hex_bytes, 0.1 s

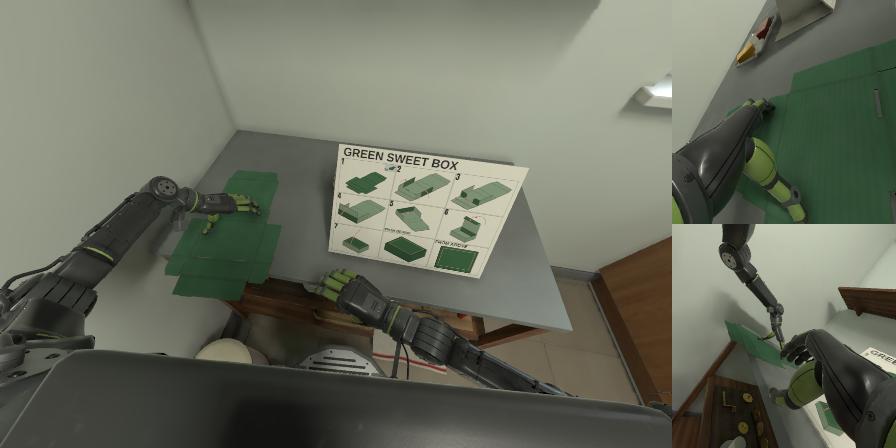R -13 539 170, -59 71 38, -61 -70 36, 52, tips 15 13 124, 21 81 125, 4 81 125, -12 82 122, -28 83 109. L -326 619 430, 1 100 2, -88 1 -48, 96, tips 13 37 106, 21 -130 107, 3 -132 107, -13 -131 104, -31 -125 83. Base. Head 5 55. Camera 1434, 0 82 57, 100 0 0

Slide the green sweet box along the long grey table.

8008008008008008007448008008008008008008008008008008008008008008008A77B8800801800822000800800800800800800800800800800800800800800800800800800800800
